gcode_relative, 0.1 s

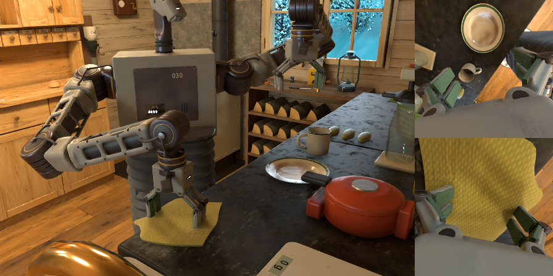R 547 7 904, 0 0 -100, -50 -87 0, 112. L 288 398 1153, 0 0 -100, 0 -100 0, 112. Camera 1309 7 1383, -94 10 -34, 12 99 -3

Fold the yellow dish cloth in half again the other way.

T1 G91 G1 X-2.1 Y-2.1 Z-0.3 A-0.1 B0.0 C-3.1 S111.0
